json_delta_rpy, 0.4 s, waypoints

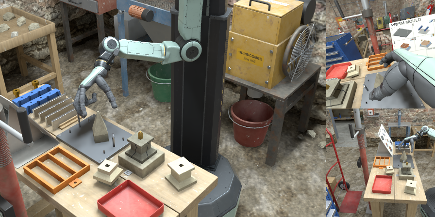R 499 -216 142, 47 52 -71, 73 -68 -1, 100, tips 19 -3 149, 31 116 150, 8 117 150, -14 48 80. Camera 1648 457 1023, -78 -28 -56, -34 94 0

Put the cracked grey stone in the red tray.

{"arm": {"position": {"x": 33.6, "y": 83.9, "z": 25.4}, "rotation": {"roll": 1.0, "pitch": -1.2, "yaw": 13.9}, "grip": 0.98, "thumb": {"thumb_x": 0.0, "thumb_y": -6.4, "thumb_z": 0.0}, "index": {"index_x": 0.0, "index_y": 6.0, "index_z": 0.0}, "middle": {"middle_x": 0.0, "middle_y": 6.0, "middle_z": 0.0}, "ring": {"ring_x": 0.0, "ring_y": 0.0, "ring_z": 0.1}}}
